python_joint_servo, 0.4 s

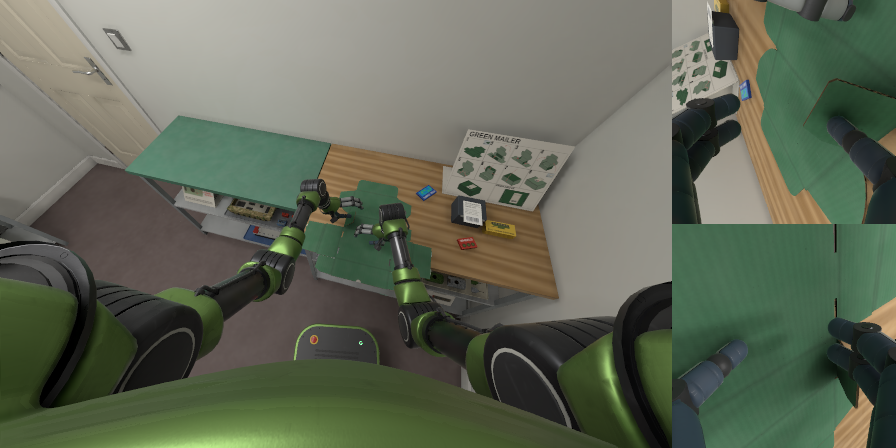R joints -9 8 84 -6 -95 -66, 529 -93 839, 15 53 -83, 23 80 56, 64, tips 0 -38 145, 12 43 147, -12 43 147. L joints -11 25 60 19 -78 -71, 630 -39 892, 16 -85 -49, -9 48 -87, 69, tips 0 44 145, 12 -43 147, -12 -43 147. Torso joints 713. Base. Camera 97 4 1702, 50 3 -87, 7 -100 0
right.servo_j([-0.150, 0.146, 1.460, -0.098, -1.652, -1.143])
right.gripper.move(0.064)
right.move_thumb(0.000, -0.038, 0.145)
right.move_index(0.012, 0.043, 0.147)
right.move_middle(-0.012, 0.043, 0.147)
left.servo_j([-0.195, 0.435, 1.050, 0.338, -1.357, -1.237])
left.gripper.move(0.069)
left.move_thumb(0.000, 0.044, 0.145)
left.move_index(0.012, -0.043, 0.147)
left.move_middle(-0.012, -0.043, 0.147)
torso.move(0.713)
base.move(0.000, 0.000, 0.000)

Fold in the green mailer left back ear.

right.servo_j([-0.145, 0.146, 1.436, -0.078, -1.624, -1.145])
right.gripper.move(0.078)
right.move_thumb(0.000, -0.053, 0.146)
left.servo_j([-0.259, 0.446, 0.964, 0.329, -1.255, -1.165])
left.gripper.move(0.068)
left.move_thumb(0.000, 0.043, 0.145)
torso.move(0.712)
